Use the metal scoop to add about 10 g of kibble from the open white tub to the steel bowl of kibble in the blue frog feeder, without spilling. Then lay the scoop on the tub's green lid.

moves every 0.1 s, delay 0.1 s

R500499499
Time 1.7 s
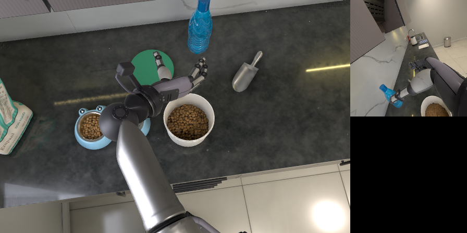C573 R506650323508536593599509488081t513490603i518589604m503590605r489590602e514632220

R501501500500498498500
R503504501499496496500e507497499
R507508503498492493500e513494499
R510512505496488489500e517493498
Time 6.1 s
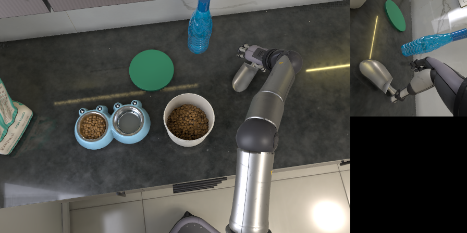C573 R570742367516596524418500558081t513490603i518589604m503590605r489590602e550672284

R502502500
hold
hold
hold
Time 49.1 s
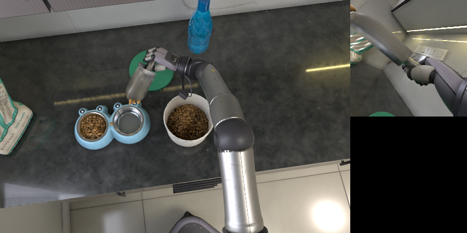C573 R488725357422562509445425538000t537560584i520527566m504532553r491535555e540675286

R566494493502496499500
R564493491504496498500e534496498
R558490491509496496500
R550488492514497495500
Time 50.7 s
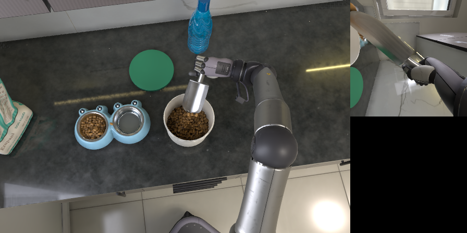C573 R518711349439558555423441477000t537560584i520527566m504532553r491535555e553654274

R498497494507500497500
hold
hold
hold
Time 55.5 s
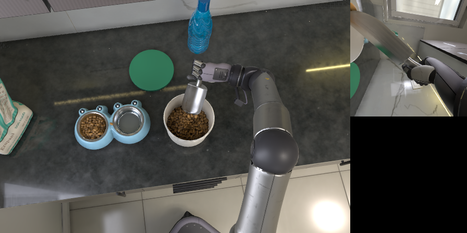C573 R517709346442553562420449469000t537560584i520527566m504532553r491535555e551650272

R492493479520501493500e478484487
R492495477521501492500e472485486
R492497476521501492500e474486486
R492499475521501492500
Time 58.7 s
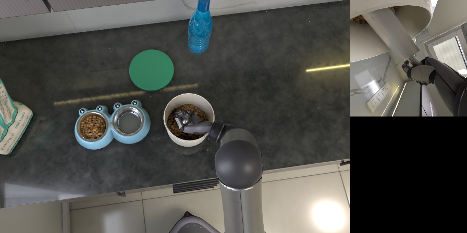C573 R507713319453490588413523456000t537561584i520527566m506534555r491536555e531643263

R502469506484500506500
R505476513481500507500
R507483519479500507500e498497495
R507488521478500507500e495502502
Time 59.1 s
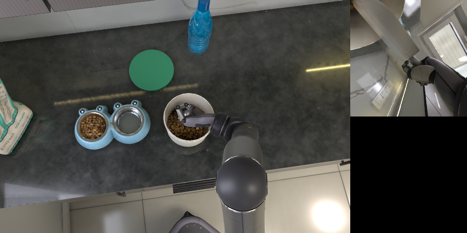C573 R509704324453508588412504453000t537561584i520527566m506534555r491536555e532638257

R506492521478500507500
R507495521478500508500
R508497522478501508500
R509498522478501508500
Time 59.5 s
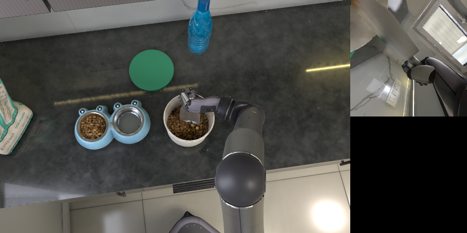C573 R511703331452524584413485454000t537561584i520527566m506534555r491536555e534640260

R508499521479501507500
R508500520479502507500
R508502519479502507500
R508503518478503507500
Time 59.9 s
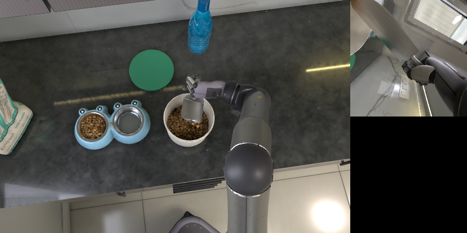C573 R514704339450541576414466462000t537561584i520527566m506534555r491536555e537643265

R508504517478503507500
R508503516478504507500
R508504514479505507500
R509504512479506507500m498499498
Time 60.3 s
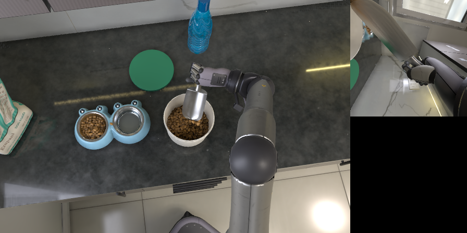C573 R517707345449556565416450477000t537561584i520527566m505534555r491536555e541647269

R509504510479506507500m497498496
R510504508479506507500m497499495
R510505506480506507500m498500495
R509505504481506507500m500502496
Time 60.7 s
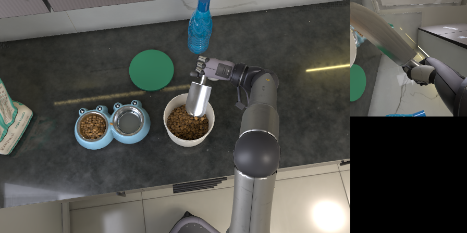C573 R521709348447567553421439498000t537561584i520527566m502532553r491536555e543650272

R507504502484505506500m502503498
R505503501488504505500
R502502500493502502500
R501500499496501501500
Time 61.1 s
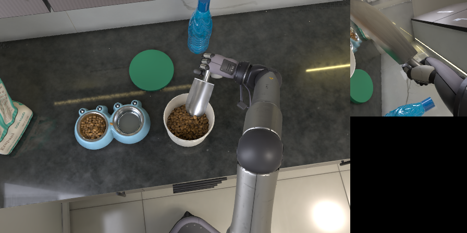C573 R523711349446571544425435512000t537561584i520527566m504533553r491536555e545651273

hold
hold
hold
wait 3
R495502504500503499500
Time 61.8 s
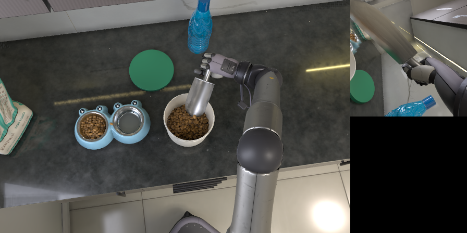C573 R523711349445572543425435513000t537561584i520527566m504533553r491536555e545651273

R490505510499507497500
R482510519498512495500
R476513525497516493500
R471515530497519492500
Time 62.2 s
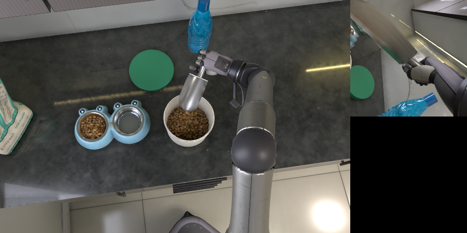C573 R518714355455575548424439523000t537561584i520527566m504533553r491536555e540652273

R470516532497520491500
R470516533497521491500
R470518533497521491500
R470520533497521491500
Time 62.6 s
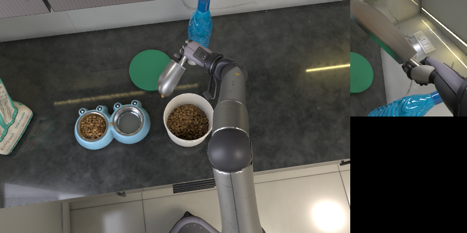C573 R507722369479582554427450547000t537561584i520527566m504533553r491536555e528656274

R470523532497521491500
R471527531497521492500
R472533530498520492500
R477540524498518493500m500502500
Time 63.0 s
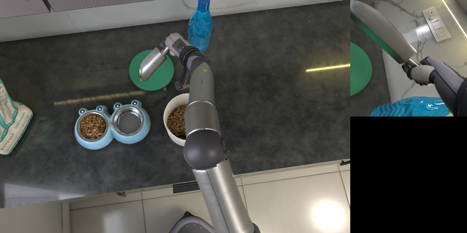C573 R499731379499585553435459564000t537561584i520527566m504533553r491536555e517668277

R483546518498514494500m500503501
R490547510499509496500m501504501
R496543505500505498500
R498535501i502500495
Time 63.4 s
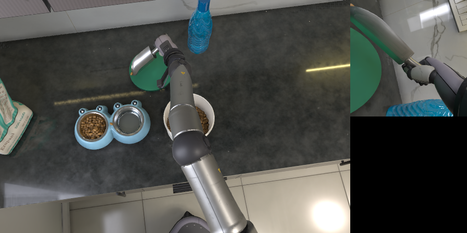C573 R495748385511585551442464573000t537561584i520527566m505534556r491536555e513684280

R499526499m500502497
R500514498
hold
R500500498
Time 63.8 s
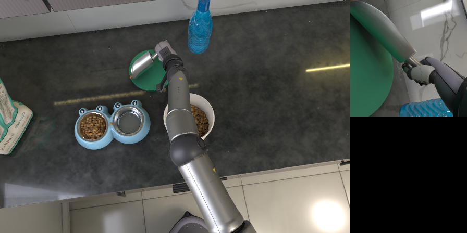C573 R495755385511585551442464573000t537561584i521528566m505534555r491536555e512691280

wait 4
R501498499
hold
hold
R501498498
hold
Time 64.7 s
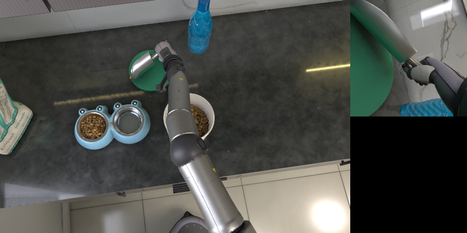C573 R495755385511585551442464573000t537561584i521528566m505534555r491536555e512691280

hold
hold
Rt494491509i500500505m500500507r500501507
Rt496478516i499503507m500501507
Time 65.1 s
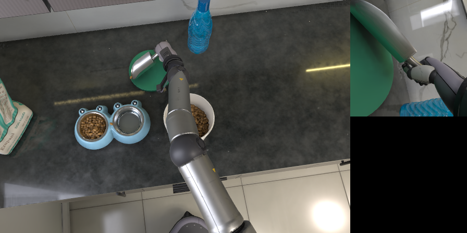C573 R495755385511585551442464573000t536557587i521528568m505533558r491536558e512691280

Rt498480513i499504508m500501507r499501507
Rt501476511i499505508m500502507r499502507
Rt501473509i499505508m500502508r499503507
Rt502474507i499506508m500503508r500503507
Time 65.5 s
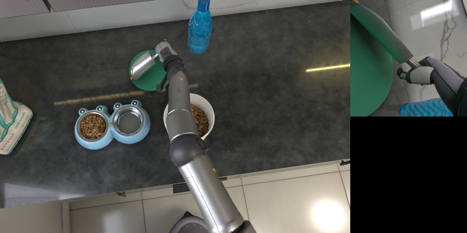C573 R495755385511585551442464573000t536533601i519532577m505535566r490537566e512691280

Rt501477503i498507507m499504508r500504507
Rt501481500i498507507m499504508r500505507
Rt500484499i498508507m499505508r500505507
Rt500486498i498508506m500505507r500506506
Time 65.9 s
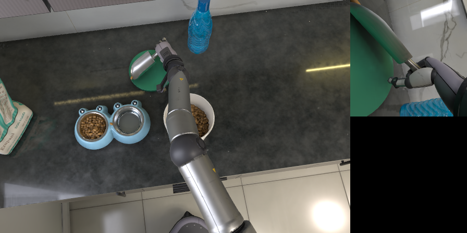C573 R495755385511585551442464573022t538506603i517541587m504541578r490543576e512691280

Ri498509506m500506507r500507506
Ri498509506m500507507r500507506
Ri498510505m500507507r499508505
Ri498510504m500508506r499508505
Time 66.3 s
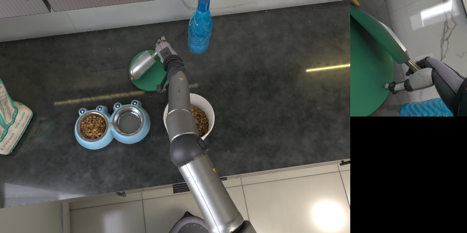C573 R495755385511585551442464573037t538499602i515550593m504548585r490551583e512691280

Ri498508504m500509506r498509505
Rm499509505r498509504
Ri498504503m499510505r499510503
Ri499503502m500508504r500510503
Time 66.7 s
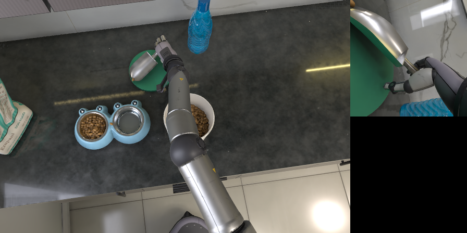C573 R495755385511585551442464573047t538499602i514558597m503558592r488562588e512691280

Ri500503502m500507503r501505503
Ri502504502m501504503r502499503
Ri503503502m500503503r501496503
Ri503503502m500502503r501496503
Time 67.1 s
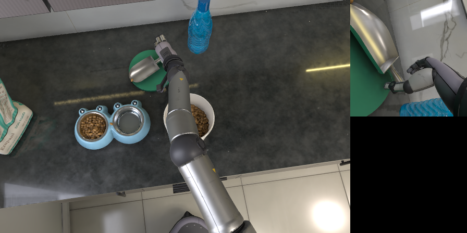C573 R495755385511585551442464573052t538499602i515562600m503565596r490565592e512691280

Ri502502502m500502503r500498503
Ri501503502m500502503r500500503
Ri501503502m500503503r500502503
Ri501503502m500503503r500503502
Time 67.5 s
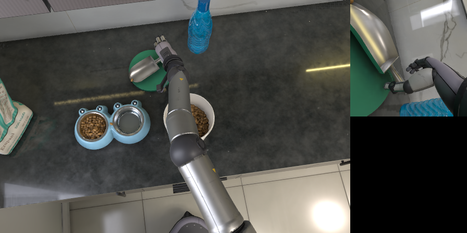C573 R495755385511585551442464573057t538499602i517567603m503569601r490565597e512691280

Ri500503501m500503502r500503502
Ri500504501m500503502r500504502
Ri500504501m500504502r500503502
Ri500501501m500501502r500500502
Ri500503501m500504502r500503502
Ri500504501r500504502
Rm500503501r500505501
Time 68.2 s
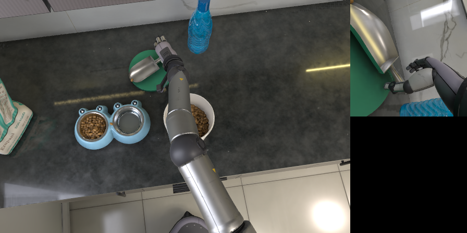C573 R495755385511585551442464573062t538499602i517572605m503574605r490570600e512691280

Ri500503500r500505501
Ri500502500r500504501
Rr500503501
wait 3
R501490498t482499503i500506500m500506500r500506500
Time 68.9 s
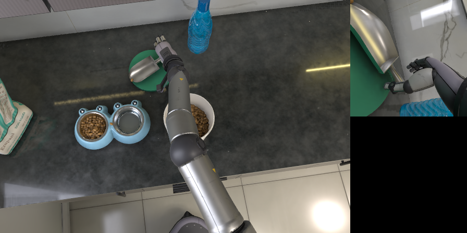C573 R495755385511585551442464573065t538499602i518577605m503576605r490577602e512691280

R501480497t477491501i500512499m500513500r500513500
R501467495t480491501
R501459493t488493499r500508500
R503453490i500502500
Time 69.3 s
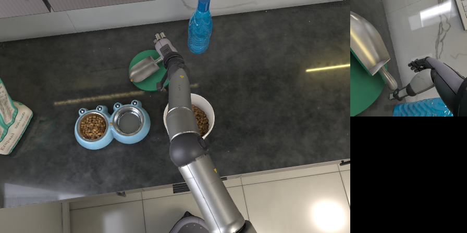C573 R495746384511585551442463573081t515490603i518588604m503589605r490589602e512682279

R504451486i500501500
R506450480
R507450475
R508451471e501453472
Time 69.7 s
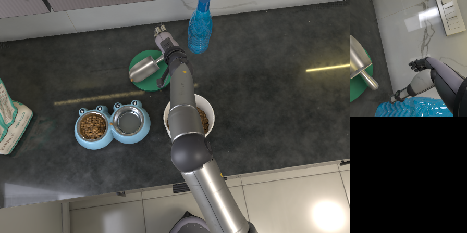C573 R497726377511585551442463573081t513490603i518589604m503589605r489590602e513665273

R508453470e503456471
R507461474e505464475
R506471480e508473481
R504484488e506485489
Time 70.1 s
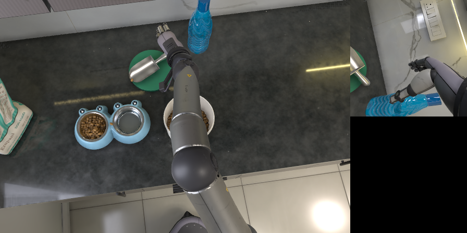C573 R500714369511585551442463573081t513490603i518589604m503589605r489590602e514651264

Re504493495
hold
hold
hold
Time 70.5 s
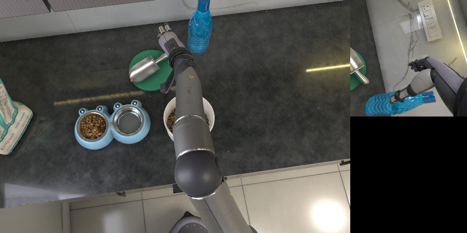C573 R500713368511585551442464573081t513490603i518589604m503589605r489590602e515650263

hold
hold
hold
hold
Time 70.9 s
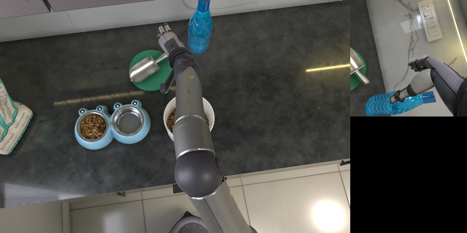C573 R500713368511585551442464573081t513490603i518589604m503589605r489590602e515650263

hold
hold
hold
hold
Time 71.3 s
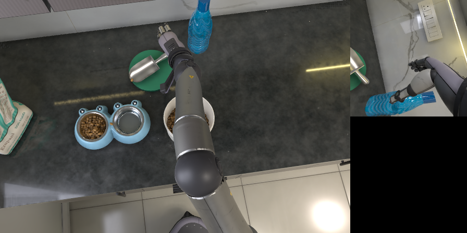C573 R500713368511585551442464573081t513490603i518589604m503589605r489590602e515650263

done
